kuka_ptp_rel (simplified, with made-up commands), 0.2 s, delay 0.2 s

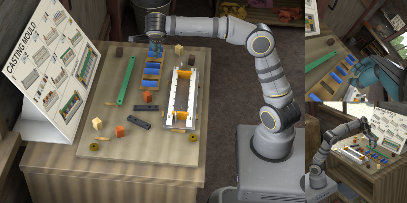R joints 49 22 54 76 -54 94 92, 474 -172 116, -1 0 -100, -2 -100 0, 17, tips 12 25 105, 20 54 105, 6 54 105. Torso joints 359. Base. Camera 360 1114 1112, 7 -72 -69, -100 -9 -1

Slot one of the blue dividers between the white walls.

PTP_REL {A1 0.62, A2 0.33, A3 0.74, A4 1.23, A5 -0.62, A6 -0.56, A7 1.07}
GRIP(16.0)
